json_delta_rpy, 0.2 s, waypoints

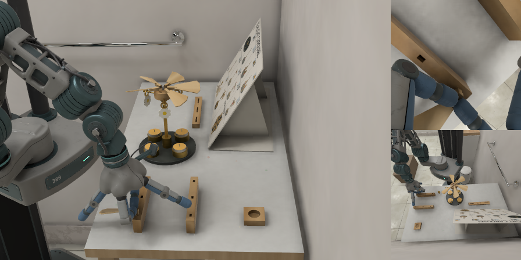R 446 -25 35, 15 8 -98, 48 -87 0, 0, tips 0 -10 126, 126 0 136, 0 10 126, -127 0 135. Base. Camera 1058 -693 803, -47 72 -52, 85 53 -3

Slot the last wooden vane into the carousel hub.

{"arm": {"position": {"x": -12.7, "y": 39.4, "z": 63.0}, "rotation": {"roll": -1.3, "pitch": 0.7, "yaw": 12.0}, "thumb": {"thumb_x": 0.0, "thumb_y": 7.4, "thumb_z": -8.2}, "index": {"index_x": -0.8, "index_y": 0.0, "index_z": 0.7}, "middle": {"middle_x": 0.0, "middle_y": -12.5, "middle_z": -14.2}, "ring": {"ring_x": 0.2, "ring_y": 0.0, "ring_z": -0.8}}, "base": {"forward": 0.0, "left": 0.1, "turn_left": 0.0}}
